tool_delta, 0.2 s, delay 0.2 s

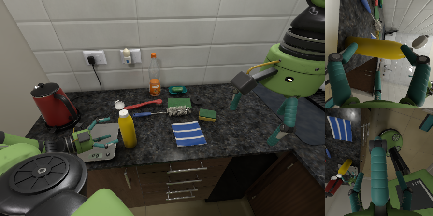R 205 227 216, 0 100 0, 78 0 -63, 102. L -213 499 410, 79 21 57, -15 -85 51, 102. Camera 1442, 0 66 75, 100 0 0

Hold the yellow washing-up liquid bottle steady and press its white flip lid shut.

R500500500500500500501 L501500532500500500500
